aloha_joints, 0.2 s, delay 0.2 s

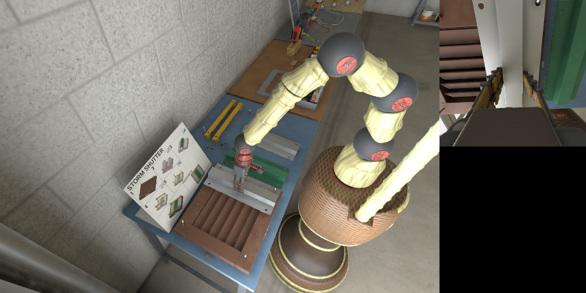R joints -27 10 38 104 0 28 27, 447 214 904, 0 -1 -100, 0 -100 1, 49. Torso joints 259. Base. Camera 226 769 1834, 34 -57 -75, -87 -49 -3
[-0.475, 0.181, 0.658, 1.813, -0.004, 0.491, 0.476, 0.37, 0.259, 0.000, 0.000, 0.000]

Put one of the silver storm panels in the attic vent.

[-0.472, 0.225, 0.689, 1.796, 0.002, 0.430, 0.468, 0.50, 0.259, 0.000, 0.000, 0.000]
